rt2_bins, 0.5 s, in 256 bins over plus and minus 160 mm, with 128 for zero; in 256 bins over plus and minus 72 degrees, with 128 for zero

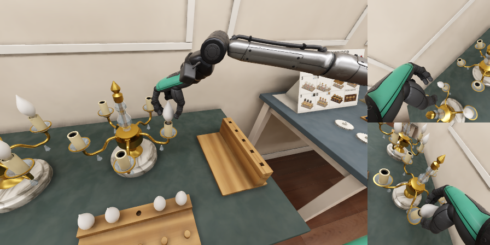R 512 -76 250, 0 1 -100, 61 79 1, 37, tips 14 21 124, 24 72 125, 7 73 125, -10 43 56, -22 42 51. L 536 329 462, -1 -1 -100, -98 20 1, 35, tips 15 -22 125, 23 -72 126, 7 -72 125, -10 -40 66, -22 -39 59. Base. Head -14 32. Camera 154 -22 519, 73 -21 -65, -24 -97 4

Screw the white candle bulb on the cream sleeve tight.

0 128 127 128 126 126 230 150 128 128 128 128 129 128 128 128 128 128 125 135 128 126 133 128 128 128 128 128 128 164 128 128 128 128 128 128 128 128 128 128 128 128 128 128 128 128 128 128 128 128
